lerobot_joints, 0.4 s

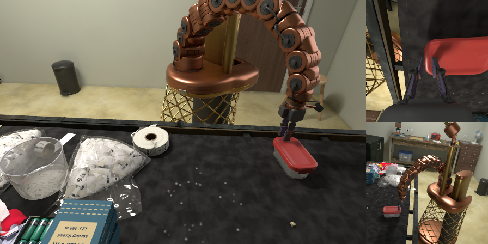R joints -72 18 -11 17 16 19 -63, 101 607 81, 0 0 -100, 57 82 0, 22. Torso joints 578. Camera 851 847 608, -55 -61 -57, -75 67 1
{"j1.pos": -72.1, "j2.pos": 18.1, "j3.pos": -11.4, "j4.pos": 16.9, "j5.pos": 15.7, "j6.pos": 18.9, "j7.pos": -62.6, "grip.pos": 23, "t1.pos": 578.1}

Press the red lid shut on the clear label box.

{"j1.pos": -72.1, "j2.pos": 18.2, "j3.pos": -11.4, "j4.pos": 16.8, "j5.pos": 15.6, "j6.pos": 19.0, "j7.pos": -62.6, "grip.pos": 27, "t1.pos": 578.1}
